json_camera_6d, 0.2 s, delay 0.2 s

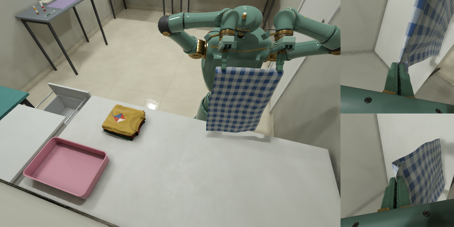R 243 -212 800, -7 99 12, 10 -11 99, 2. L 480 -198 771, -6 99 12, 10 -11 99, 2. Base. Camera 964, -3 -62 -78
{"right": {"position": [0.243, -0.212, 0.800], "rotation": [-0.993, -0.077, 0.090, 0.099, -0.113, 0.989], "gripper": 0.002}, "left": {"position": [0.480, -0.198, 0.771], "rotation": [-0.993, -0.068, 0.093, 0.100, -0.110, 0.989], "gripper": 0.002}, "base": [0.000, 0.000, 0.000]}

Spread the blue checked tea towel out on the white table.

{"right": {"position": [0.243, -0.211, 0.800], "rotation": [-0.993, -0.078, 0.090, 0.099, -0.113, 0.989], "gripper": 0.000}, "left": {"position": [0.480, -0.197, 0.771], "rotation": [-0.993, -0.068, 0.093, 0.100, -0.109, 0.989], "gripper": 0.000}, "base": [-0.038, -0.029, -0.171]}
